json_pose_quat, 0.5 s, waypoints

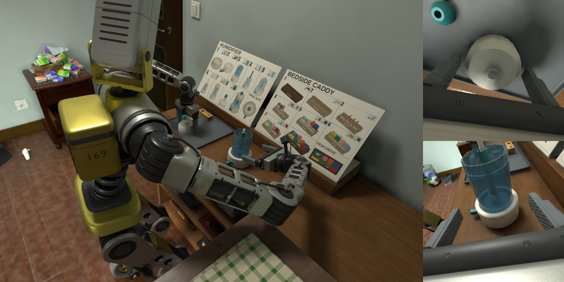R 490 -64 97, -15 94 -31, 99 16 0, 104. L 371 306 37, 0 0 -100, 31 -95 0, 96. Base. Camera -99 -660 759, 43 67 -60, 87 -50 6
{"right": {"position": [0.490, -0.064, 0.097], "rotation": [0.448, -0.525, -0.617, -0.379], "gripper": 0.104}, "left": {"position": [0.371, 0.306, 0.037], "rotation": [0.001, -0.988, -0.157, -0.001], "gripper": 0.096}, "base": [0.000, 0.000, 0.000]}

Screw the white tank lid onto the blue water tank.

{"left": {"position": [0.371, 0.306, 0.027]}}
